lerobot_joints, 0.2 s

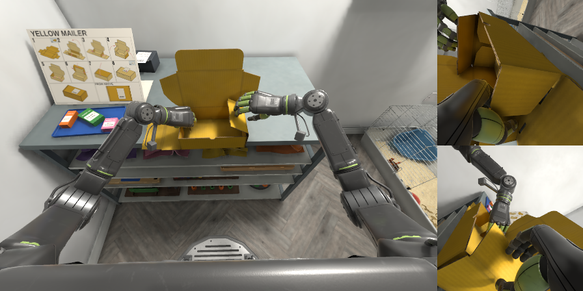R joints 34 29 -20 91 93 -65 -75, 539 -103 106, 41 47 -78, -3 87 50, 42, tips 15 18 124, 21 75 125, 4 75 125, -12 76 122, -28 78 109. L joints 36 26 -31 89 59 -61 -75, 582 118 21, 60 0 -80, -1 100 -1, 0, tips 12 -42 123, 16 -55 126, 4 -52 125, -12 -48 121, -27 -49 109. Torso joints 376. Base. Head -1 54. Camera 92 -2 535, 59 -1 -81, -2 -100 0
{"right_j1.pos": 34.1, "right_j2.pos": 29.0, "right_j3.pos": -20.3, "right_j4.pos": 90.6, "right_j5.pos": 92.5, "right_j6.pos": -65.4, "right_j7.pos": -75.2, "right_grip.pos": 44, "right_thumb_x.pos": 15.1, "right_thumb_y.pos": 18.1, "right_thumb_z.pos": 123.9, "right_index_x.pos": 20.7, "right_index_y.pos": 74.7, "right_index_z.pos": 125.2, "right_middle_x.pos": 4.0, "right_middle_y.pos": 75.3, "right_middle_z.pos": 125.1, "right_ring_x.pos": -12.4, "right_ring_y.pos": 76.4, "right_ring_z.pos": 122.1, "right_little_x.pos": -27.9, "right_little_y.pos": 77.7, "right_little_z.pos": 109.2, "left_j1.pos": 36.0, "left_j2.pos": 26.3, "left_j3.pos": -31.5, "left_j4.pos": 89.5, "left_j5.pos": 59.5, "left_j6.pos": -60.8, "left_j7.pos": -75.0, "left_grip.pos": 0, "left_thumb_x.pos": 12.5, "left_thumb_y.pos": -42.0, "left_thumb_z.pos": 123.1, "left_index_x.pos": 16.1, "left_index_y.pos": -55.3, "left_index_z.pos": 125.9, "left_middle_x.pos": 4.1, "left_middle_y.pos": -51.6, "left_middle_z.pos": 125.4, "left_ring_x.pos": -11.8, "left_ring_y.pos": -48.4, "left_ring_z.pos": 120.5, "left_little_x.pos": -27.5, "left_little_y.pos": -48.6, "left_little_z.pos": 109.2, "t1.pos": 375.5, "forward.pos": 0.0, "left.pos": 0.0, "turn_left.pos": 0.0, "pan.pos": -1.1, "tilt.pos": 53.7}

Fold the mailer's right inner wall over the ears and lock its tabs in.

{"right_j1.pos": 34.3, "right_j2.pos": 28.2, "right_j3.pos": -22.4, "right_j4.pos": 90.2, "right_j5.pos": 89.7, "right_j6.pos": -64.7, "right_j7.pos": -74.9, "right_grip.pos": 45, "right_thumb_x.pos": 15.1, "right_thumb_y.pos": 18.1, "right_thumb_z.pos": 123.9, "right_index_x.pos": 21.2, "right_index_y.pos": 77.5, "right_index_z.pos": 125.8, "right_middle_x.pos": 4.1, "right_middle_y.pos": 75.0, "right_middle_z.pos": 125.1, "right_ring_x.pos": -12.5, "right_ring_y.pos": 76.2, "right_ring_z.pos": 122.1, "right_little_x.pos": -27.9, "right_little_y.pos": 77.6, "right_little_z.pos": 109.2, "left_j1.pos": 35.6, "left_j2.pos": 25.9, "left_j3.pos": -32.1, "left_j4.pos": 87.4, "left_j5.pos": 60.0, "left_j6.pos": -60.7, "left_j7.pos": -76.2, "left_grip.pos": 0, "left_thumb_x.pos": 18.1, "left_thumb_y.pos": -68.9, "left_thumb_z.pos": 110.3, "left_index_x.pos": 19.7, "left_index_y.pos": -35.5, "left_index_z.pos": 117.7, "left_middle_x.pos": 4.7, "left_middle_y.pos": -43.1, "left_middle_z.pos": 121.2, "left_ring_x.pos": -11.6, "left_ring_y.pos": -47.3, "left_ring_z.pos": 120.0, "left_little_x.pos": -27.5, "left_little_y.pos": -48.4, "left_little_z.pos": 109.1, "t1.pos": 375.1, "forward.pos": -0.1, "left.pos": -0.1, "turn_left.pos": 0.0, "pan.pos": -1.1, "tilt.pos": 53.7}
